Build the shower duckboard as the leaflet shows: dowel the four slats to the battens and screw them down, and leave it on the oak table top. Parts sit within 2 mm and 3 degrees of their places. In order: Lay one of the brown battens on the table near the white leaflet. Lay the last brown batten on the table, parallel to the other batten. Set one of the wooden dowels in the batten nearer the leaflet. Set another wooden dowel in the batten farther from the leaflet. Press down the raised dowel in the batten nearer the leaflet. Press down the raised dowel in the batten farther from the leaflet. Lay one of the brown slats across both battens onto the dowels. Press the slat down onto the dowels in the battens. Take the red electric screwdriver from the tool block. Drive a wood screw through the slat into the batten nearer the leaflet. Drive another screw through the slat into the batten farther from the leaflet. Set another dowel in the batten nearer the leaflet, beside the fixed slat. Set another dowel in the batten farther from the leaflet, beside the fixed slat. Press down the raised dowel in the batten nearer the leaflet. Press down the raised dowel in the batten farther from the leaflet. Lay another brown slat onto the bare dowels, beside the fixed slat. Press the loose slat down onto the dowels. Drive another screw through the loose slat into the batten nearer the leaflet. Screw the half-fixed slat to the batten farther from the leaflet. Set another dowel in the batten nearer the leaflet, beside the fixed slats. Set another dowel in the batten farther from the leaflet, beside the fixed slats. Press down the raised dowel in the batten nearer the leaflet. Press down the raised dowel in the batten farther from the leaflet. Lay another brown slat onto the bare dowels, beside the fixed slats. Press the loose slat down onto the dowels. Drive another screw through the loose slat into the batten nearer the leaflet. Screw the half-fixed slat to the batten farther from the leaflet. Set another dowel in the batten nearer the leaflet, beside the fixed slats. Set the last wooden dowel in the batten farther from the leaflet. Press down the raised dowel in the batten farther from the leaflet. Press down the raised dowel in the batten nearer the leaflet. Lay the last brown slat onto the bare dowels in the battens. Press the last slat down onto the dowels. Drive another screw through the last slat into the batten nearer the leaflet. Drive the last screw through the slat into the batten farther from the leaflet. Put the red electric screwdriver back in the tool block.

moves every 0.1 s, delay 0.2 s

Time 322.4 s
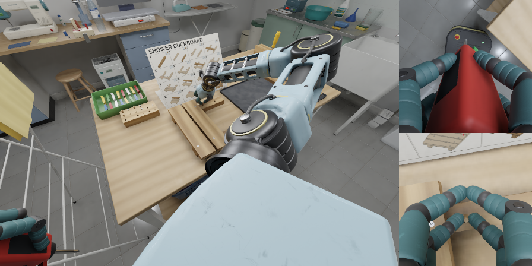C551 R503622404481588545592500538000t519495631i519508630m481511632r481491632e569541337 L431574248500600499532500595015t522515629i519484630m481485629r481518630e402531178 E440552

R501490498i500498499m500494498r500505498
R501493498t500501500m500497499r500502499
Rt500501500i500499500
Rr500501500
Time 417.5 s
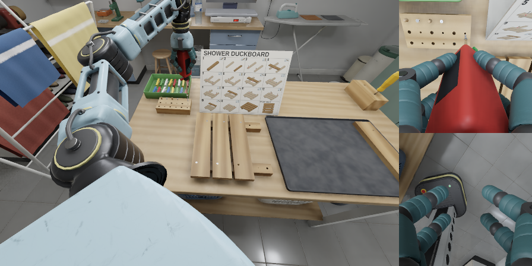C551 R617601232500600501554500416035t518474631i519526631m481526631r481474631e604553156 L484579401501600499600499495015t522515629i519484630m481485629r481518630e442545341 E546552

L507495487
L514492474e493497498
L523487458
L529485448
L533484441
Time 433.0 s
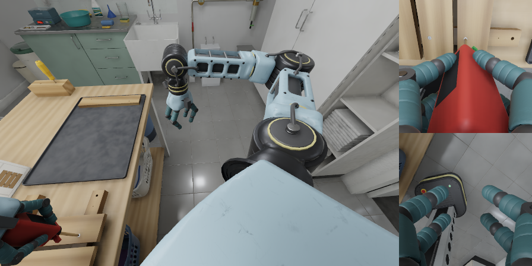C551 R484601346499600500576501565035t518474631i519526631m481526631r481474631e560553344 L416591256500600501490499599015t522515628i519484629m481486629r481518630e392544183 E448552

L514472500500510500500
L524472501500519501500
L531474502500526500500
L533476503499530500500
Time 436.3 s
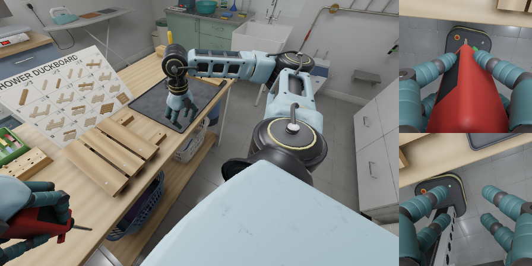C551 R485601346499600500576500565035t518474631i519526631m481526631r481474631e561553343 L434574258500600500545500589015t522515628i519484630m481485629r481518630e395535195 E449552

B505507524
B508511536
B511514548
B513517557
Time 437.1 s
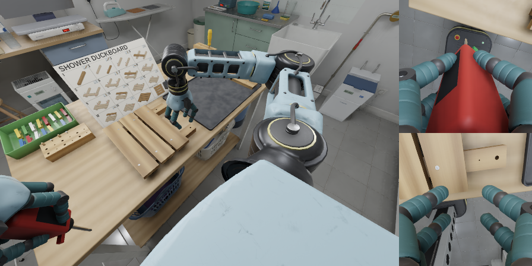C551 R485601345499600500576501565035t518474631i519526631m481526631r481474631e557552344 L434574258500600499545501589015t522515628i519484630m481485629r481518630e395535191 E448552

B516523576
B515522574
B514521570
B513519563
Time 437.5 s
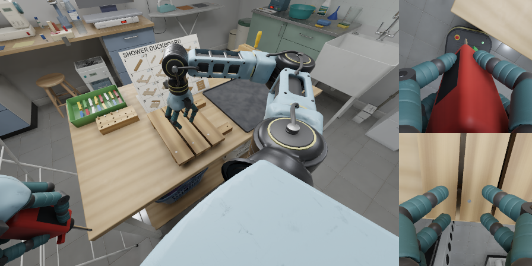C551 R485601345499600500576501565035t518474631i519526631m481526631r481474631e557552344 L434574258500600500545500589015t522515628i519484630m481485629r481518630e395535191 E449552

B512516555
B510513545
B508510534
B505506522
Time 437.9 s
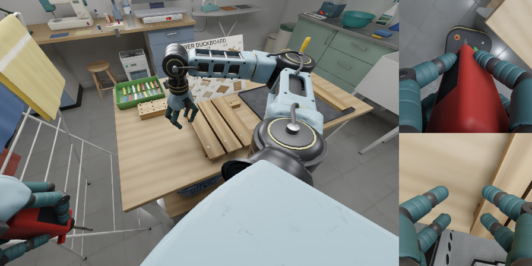C551 R485601345500600500576500565035t518474631i519526631m481526631r481474631e560553344 L435574258500600500545500589015t522515628i519484630m481485629r481518630e395535193 E449552

hold
hold
hold
hold
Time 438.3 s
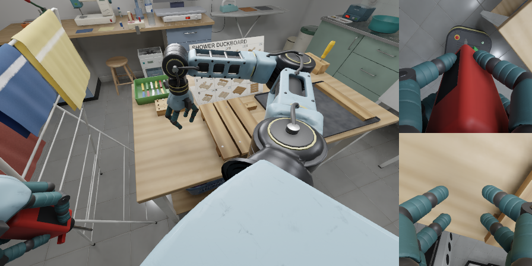C551 R485601345500600500576500565035t518474631i519526631m481526631r481474631e563552343 L435574258500600500545500589015t522515628i519484630m481485629r481518630e396535195 E449552

hold
hold
hold
hold
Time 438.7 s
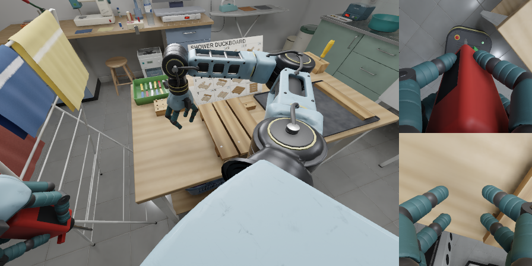C551 R485601345499600500576501565035t518474631i519526631m481526631r481474631e561553343 L434574258500600499545501589015t522515628i519484630m481485629r481518630e395535195 E448552

hold
R496499511502500501500
R489499524504501503500
R482499539507501505500
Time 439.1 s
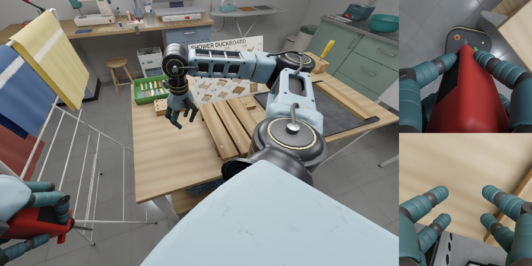C551 R485601345499600500576501565035t518474631i519526631m481526631r481474631e561553343 L434574258500600500545501589015t522515628i519484630m481485629r481518630e395535195 E448552

R478500550509502507500t500506500i500494500m500494500r500506500
R476499557510502508500t500503499i500495499m500496499r500505499
R475499561511502508500t500511497i500483495m500483495r500517495
R474499562512502508500t500505500i500495500m500495500r500505500
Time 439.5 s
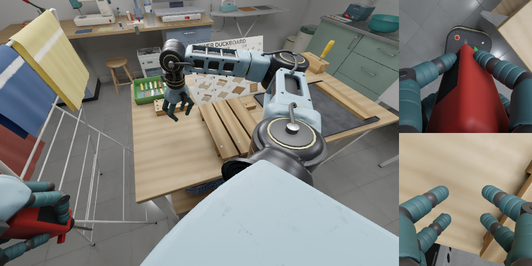C551 R478601360493600507577500563030t518477631i519523631m481523631r481477631e557553345 L434574258500600500545501589015t522515628i519484630m481485629r481518630e395535195 E449552

R473500562512502508500i500498501m500498501r500502501 Li499544467m499543466r499454465
R473504562512502508500t500502501i500501502m500500502r500499502
R474509561512502509500t500508497i500487495m500487495r500513495
R476518557513502509500t500501500i500499500m500499500r500501500
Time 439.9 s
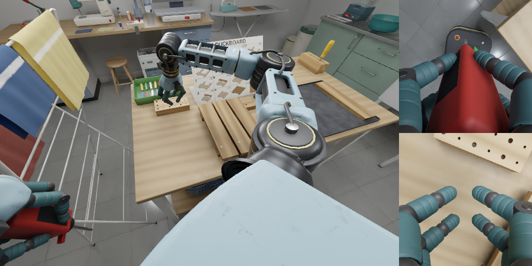C551 R468601382485597519579500562017t518483631i519516630m481517630r481484630e548555347 L434574258500600500545501589015t522515628i519484630m481485629r481518630e395535195 E448552

R478525552512502508500t500507498i500489496m500490496r500511496e475508502
R482527545511502507500t500497502i500506503m500505503r500495503
R485524537510501506500r500495502
R489518527508501505500
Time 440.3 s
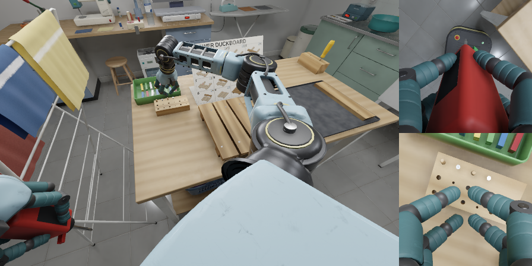C551 R460607400477593529580501560006t518488630i519510629m481510629r481490629e541557348 L434574258500600500545501589015t522515628i519484630m481485629r481518630e395534195 E449552

R493512517i500503501
R497506509504500502500
R499502503m500501500
R500500500
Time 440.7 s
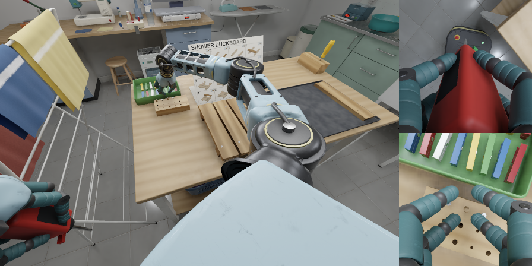C551 R455614412473589537581500559013t518485631i519515631m481514631r481486631e534560348 L435574258500600500545501589015t522515628i519484630m481485629r481518630e395534195 E449552

hold
hold
hold
hold
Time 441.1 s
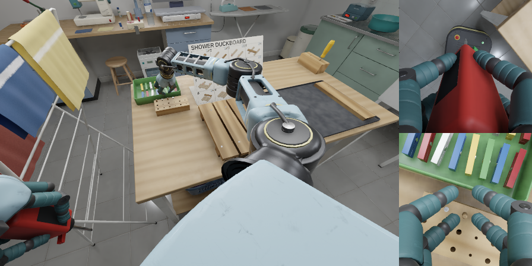C551 R455615413472588539581500559014t518485631i519515631m481515631r481485631e534560348 L434574258500600499545501589015t522515628i519484630m481485629r481518630e395534195 E448552

R499498498
hold
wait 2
R501507498
R501515497
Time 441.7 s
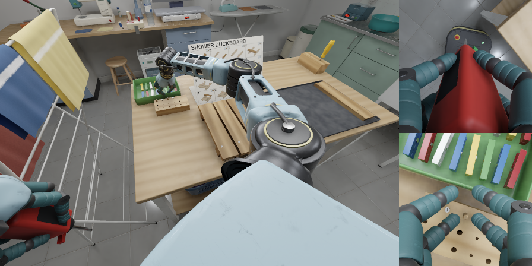C551 R455615413472588539581500559014t518485631i519515631m481515631r481485631e533560348 L434574258500600499545501589015t522515628i519484630m481485629r481518630e395534195 E448552

R501518497
R500515498
R500511498
R500508498
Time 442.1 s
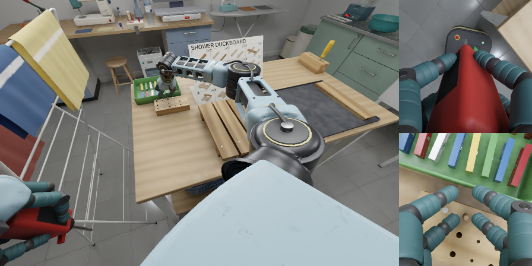C551 R455620413472588539581500559014t518485631i519515631m481515631r481485631e533562347 L434574258500600499545501589015t522515628i519484630m481485629r481518630e395534195 E448552

R501505498
hold
hold
hold
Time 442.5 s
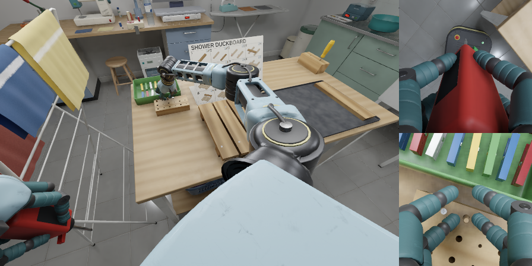C551 R455623413472588539581500559014t518485631i519515631m481515631r481485631e533563347 L434574258500600499545501589015t522515628i519484630m481485629r481518630e395534195 E448552

R500499499
Rt500505500i500495500m500495500r500504500
R500500499
Rt500505500i500494500m500495500r500504500
Rt500505500i500494500m500494500r500504501
Rt500505500i500494500r500504501
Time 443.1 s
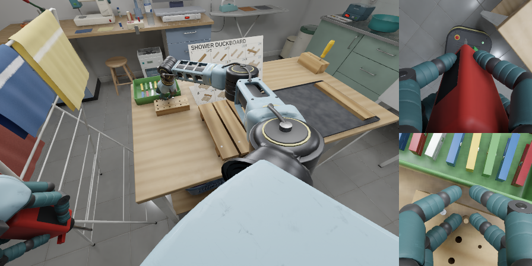C551 R455623413472588539581500559004t518490631i519510631m481512631r481489631e532563347 L434574258500600500545501589015t522515628i519484630m481485629r481518630e395534195 E448552

R500500499t500501499i500498499m500497499r500502499
Rt500503497i500494496m500492496r500507496
Rt500507496i500489493m500486493r500512493
Rt500509495i500486492m500483491r500516492
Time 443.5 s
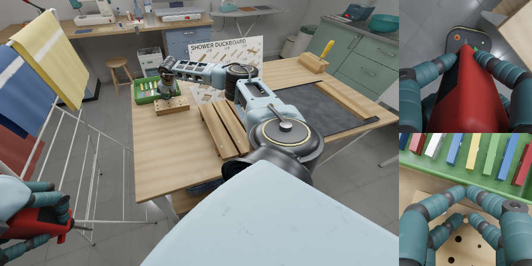C551 R455623413472588539581500559000t518493630i519506631m481510632r481490631e532563348 L434574258500600500545501589015t522515628i519484630m481485629r481518630e395535195 E448552

Rt500503499i500496498m500493497r500506497
Rt501500500i500499500m500496498r500503499
Rt501500500
Rt500501500
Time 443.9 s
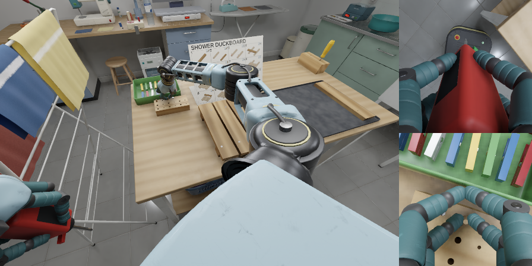C551 R455623413472588539581500559000t519493630i519506630m481510631r481490631e532563347 L434574258500600499545501589015t522515628i519484630m481485629r481518630e395534195 E448552

Ri500498499
R501498498
R501494498
R501488498i500497498
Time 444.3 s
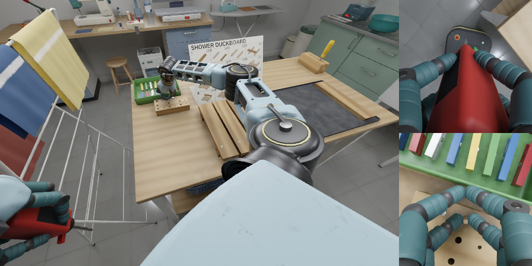C551 R455623413472588539581500559000t519493630i519506630m481510631r481490631e532563347 L434574258500600500545501589015t522515628i519484630m481485629r481518630e395534195 E448552

R500483499i500497499 Li499544467m499543465r499454466
R501480498
R503473497
R510467496500501500500
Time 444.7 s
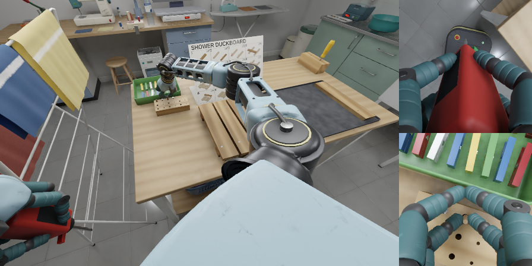C551 R455618413472588539581500559000t519493630i519506630m481510631r481490631e533562348 L434574258500600499545501589015t522515628i519484630m481485629r481518630e395534195 E448552

R528471491500504500500
R546479486499508500500
R561486482499510500500
R568490480499511500500
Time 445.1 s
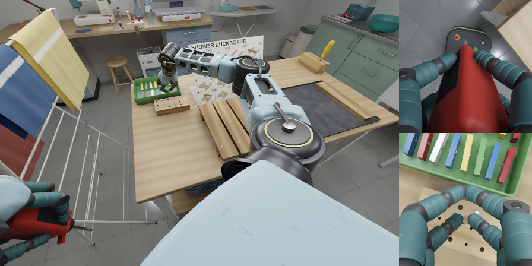C551 R463609411473587540583500556000t519493630i519506630m481510631r481490631e543558347 L435574258500600499545500589015t522515628i519484630m481485629r481518630e396534195 E449552

R571492479499511500500
R571492479499511500500
R571494480499510500500
R571495482499510500500
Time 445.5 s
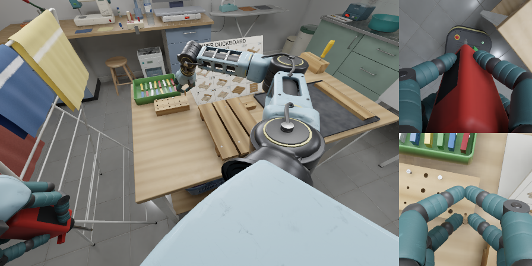C551 R487606404478587544590500544000t519493630i519506630m481510631r481490631e565554341 L434574258500600499545501589015t522515628i519484630m481485629r481518630e395535195 E448552

R573497486499511499500
R574498489499511499500e541487463
R574499491499511499500
R574500492499511500500
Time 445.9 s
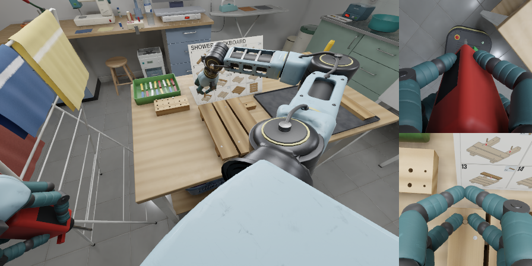C551 R509604400483587546594500534000t519493630i519506630m481510631r481490631e579549332 L434574258500600499545501589015t522515628i519484630m481485629r481518630e395535195 E448552

R573503493499511500500
R572507496499511500500e522493465 Li499544467m499543465r499454466
R569514502499511500500 Li499544467m499543465r499454466
R564521507500511499500 Li499544467m499543465r499454466
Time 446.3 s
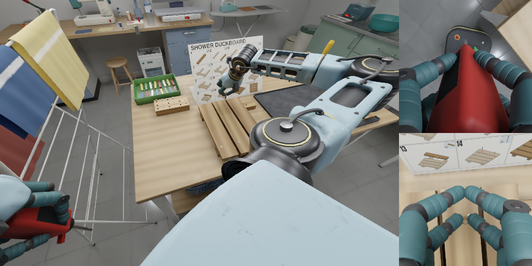C551 R538606398490588547598501520000t519493630i519506630m481510631r481489631e593544315 L434574258500600499545501589015t522515628i519484630m481485629r481518630e395535195 E448552

R556523510500510499500 Li499544467m499543465r499454466
R546522510500508499500 Li499544467m499543465r499454466
R534517508500506500500 Li499544467m499543465r499454466
R523511505500504500500 Li499544467m499543465r499454466
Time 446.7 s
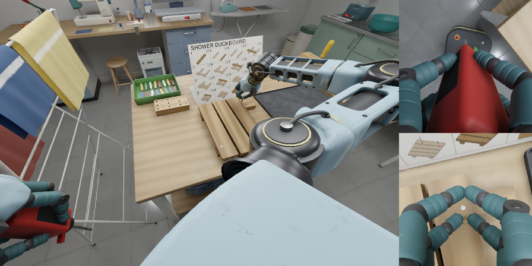C551 R556613401495588548600501509000t519493630i519506630m481510631r481489631e595544310 L434574258500600500545501589015t522515628i519484630m481485629r481518630e395535195 E448552

R512506502 Li499544467m499543465r499454466
Li499544467m499543465r499454466
R501500498 Li499544467m499543465r499454466
Li499544467m499543465r499454466
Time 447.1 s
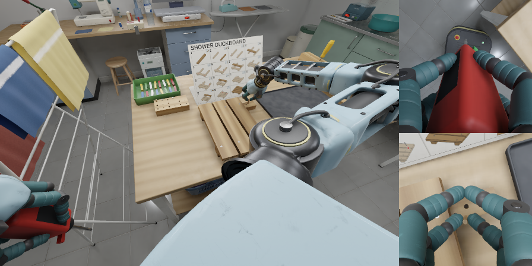C551 R564617403497588547600501505000t519493630i519506630m481510631r481489631e595544311 L434574258500600500545501589015t522515628i519484630m481485629r481518630e395535195 E448552

Li499544467m499543465r499454466
R500499500 Li499544467m499543465r499454466
R501501504 Li499544467m499543465r499454466
R501503509 Li499544467m499543465r499454466
R501505508 Li499544467m499543465r499454466
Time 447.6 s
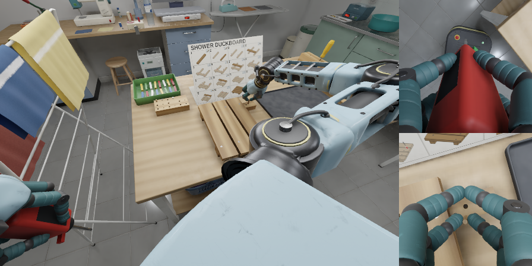C551 R564617404497588547600501505000t519493630i519506630m481510631r481489631e595544311 L434574258500600500545501589015t522515628i519484630m481485629r481518630e395535195 E448552

R500506505 Li499544467m499543465r499454466
R500504501 Li499544467m499543465r499454466
Li499544467m499543465r499454466
Li499544467m499543465r499454466
